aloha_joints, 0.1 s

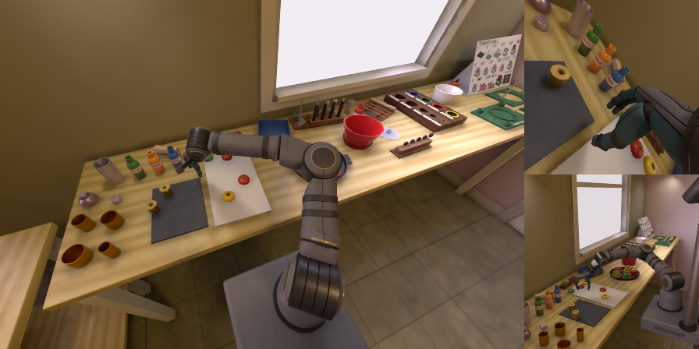R joints -142 -67 -87 99 -93 63 49, 542 183 92, 0 -1 -100, 94 33 0, 49, tips 13 8 105, 20 70 105, 5 70 105. Torso joints 494. Base. Camera 12 130 613, 61 -24 -76, -36 -93 0
[-2.479, -1.163, -1.522, 1.722, -1.628, 1.098, 0.849, 0.61, 0.013, 0.008, 0.105, 0.020, 0.070, 0.105, 0.005, 0.070, 0.105, 0.494, 0.000, 0.000, 0.000]

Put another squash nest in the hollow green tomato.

[-2.714, -1.185, -1.570, 1.567, -1.620, 1.078, 0.778, 0.61, 0.013, 0.009, 0.104, 0.020, 0.070, 0.105, 0.005, 0.070, 0.105, 0.494, 0.000, 0.000, 0.000]
